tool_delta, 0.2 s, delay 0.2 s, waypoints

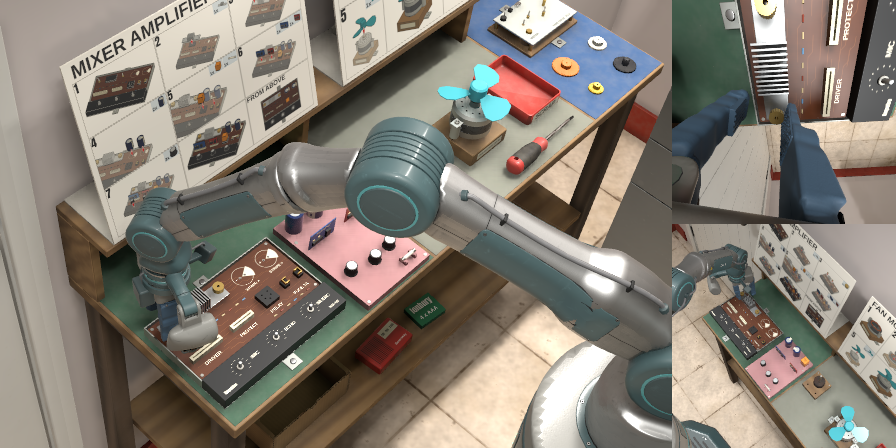R -133 1404 929, 2 100 0, 45 -1 -89, 44. Base. Camera 1429, 6 77 63, 100 -8 0

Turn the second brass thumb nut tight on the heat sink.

R493502500500500500500 B500500499
